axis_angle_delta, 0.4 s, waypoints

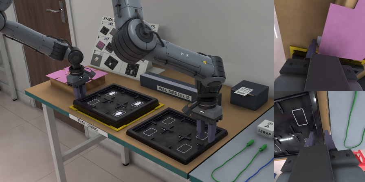R 159 -487 48, 0 0 -100, -2 -100 0, 32. L 118 190 12, 0 0 -100, 100 5 0, 23. Base. Camera -727 -1087 732, 62 66 -42, 70 -71 -7

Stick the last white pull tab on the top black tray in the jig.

right position: -0.1 0.0 0.0
left position: -2.1 0.0 -0.2; rotation: -0.51 -0.03 -0.86 0.2; gripper: 2.3
base: 0.0 0.0 0.0
